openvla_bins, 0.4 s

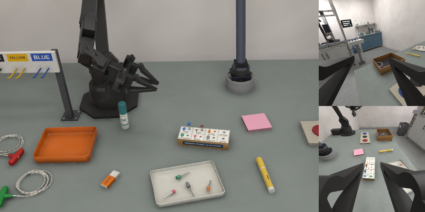R -17 -56 1095, 91 41 11, -14 54 -83, 32. L 798 -147 1022, -49 61 -63, -81 -6 58, 66. Camera 789, -7 -81 -58

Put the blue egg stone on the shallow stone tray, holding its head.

167 160 156 135 74 123 125 128 128 128 128 128 128 255
